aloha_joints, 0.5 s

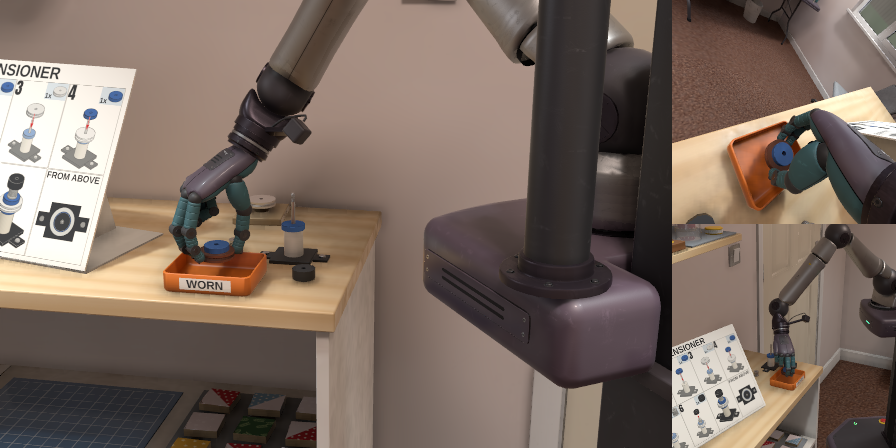R joints -23 51 -6 87 -121 -48 63, 520 281 849, 0 -1 -100, -6 100 -1, 41, tips 15 17 124, 24 73 125, 6 73 125, -10 43 56, -22 42 51. Torso joints 682. Base. Camera -649 593 1266, 88 -37 -30, -39 -92 0
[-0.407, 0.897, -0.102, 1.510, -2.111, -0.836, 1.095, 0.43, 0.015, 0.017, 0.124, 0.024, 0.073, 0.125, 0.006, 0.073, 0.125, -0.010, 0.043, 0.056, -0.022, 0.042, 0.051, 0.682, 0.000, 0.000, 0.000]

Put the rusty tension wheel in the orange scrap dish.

[-0.402, 0.955, -0.088, 1.489, -2.084, -0.808, 1.058, 0.28, 0.015, 0.030, 0.122, 0.023, 0.067, 0.124, 0.006, 0.067, 0.124, -0.010, 0.043, 0.056, -0.022, 0.041, 0.051, 0.682, 0.000, 0.000, 0.000]
